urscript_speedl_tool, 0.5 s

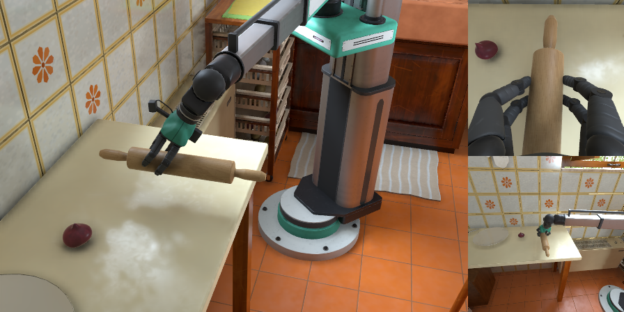R -191 742 1068, -55 83 1, 12 7 99, 46, tips 19 -29 146, 18 32 146, -18 29 147, -18 -32 146. Camera 1705, 0 56 83, 100 0 0

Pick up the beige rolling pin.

speedl(in_tool([0.013, -0.137, 0.018, 0.17, -0.03, 0.02]), a=5)
rq_move(193)
set_thumb([0.000, 0.000, 0.000])
set_index([0.000, 0.000, 0.000])
set_middle([0.000, 0.000, 0.000])
set_ring([0.000, 0.000, 0.000])
